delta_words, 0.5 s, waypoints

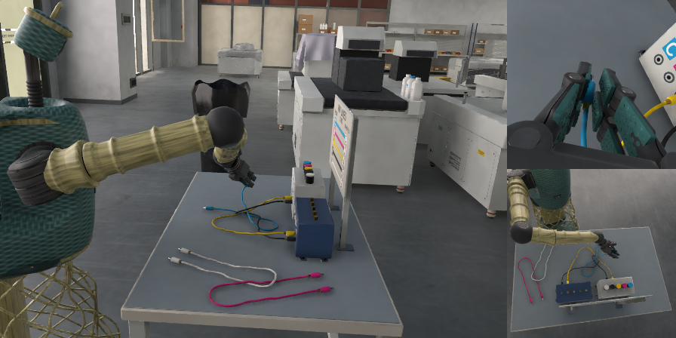R 4 620 1798, 44 65 62, 83 -3 -55, 14. Base. Camera 726, 1 30 95, 100 -3 0

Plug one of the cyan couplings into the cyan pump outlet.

R right 72 down 5 away 28 tipaway 4 cw 38 tipright 3 close 14 B500500500
